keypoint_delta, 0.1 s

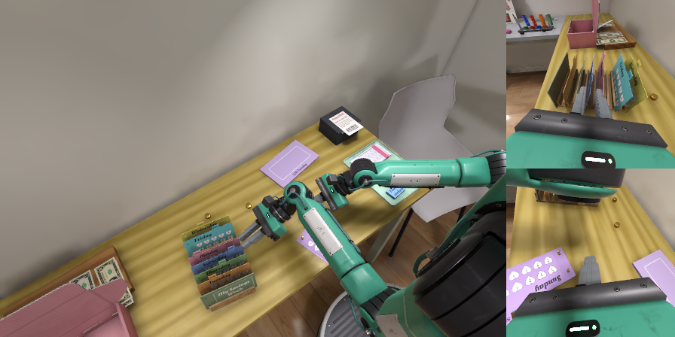R 121 909 528, -76 64 -14, -40 -29 87, 0. L -80 871 395, -78 45 -44, -39 19 90, 18. Base. Camera 983, -5 80 60, 100 6 0

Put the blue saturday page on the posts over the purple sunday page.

R500500500 L498504499
